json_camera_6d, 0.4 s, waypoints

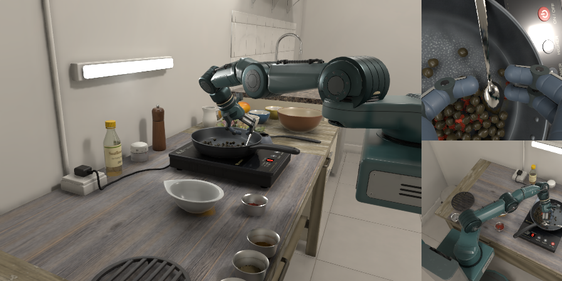R 116 -23 1120, 49 71 50, 79 -12 -59, 20, tips 0 -18 108, 10 17 109, -10 17 109. Camera 426, 1 -95 -30
{"arm": {"position": [0.116, -0.023, 1.120], "rotation": [0.362, -0.690, 0.627, 0.795, -0.123, -0.594], "gripper": 0.020, "thumb": [0.000, -0.018, 0.108], "index": [0.010, 0.017, 0.109], "middle": [-0.010, 0.017, 0.109]}}

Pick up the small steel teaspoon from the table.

{"arm": {"position": [0.134, 0.006, 1.146], "rotation": [0.353, -0.689, 0.633, 0.802, -0.126, -0.584], "gripper": 0.020, "thumb": [0.000, -0.018, 0.109], "index": [0.010, 0.016, 0.109], "middle": [-0.010, 0.016, 0.109]}}
